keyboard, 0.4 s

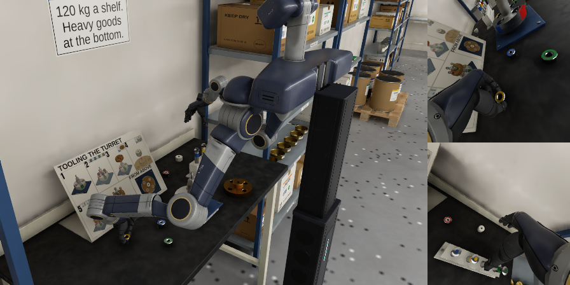R -68 655 1560, 0 100 0, -82 0 58, 96, tips 15 -12 123, 21 106 124, 4 106 125, -13 107 122, -28 104 102. L -292 868 1000, 0 100 0, -25 0 -97, 13, tips 15 -27 124, 15 -66 125, 6 -44 71, -10 -40 63, -21 -40 56. Base. Camera 892, 1 44 90, 100 -2 0

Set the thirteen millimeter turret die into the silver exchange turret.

L> d12 r29 w38 e6 x13 thumb 1 1 0 middle 0 0 -3 ring 0 0 -2 little -1 0 -2
